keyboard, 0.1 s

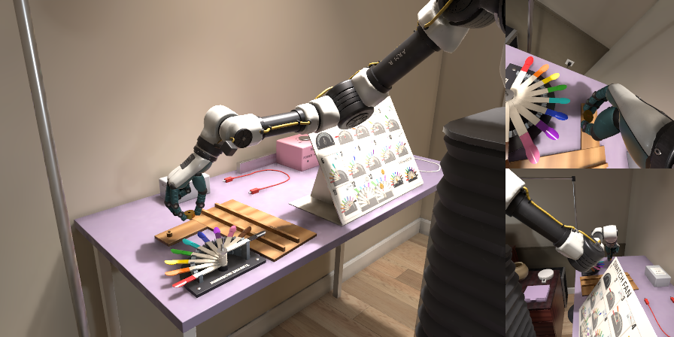R -154 426 877, 5 100 3, -94 6 -34, 19, tips 15 29 124, 24 63 125, 6 64 125, -10 42 56, -22 41 52. Base. Camera 508, 0 34 94, 100 1 0

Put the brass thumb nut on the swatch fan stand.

> d4 s9 i1 q7 x14
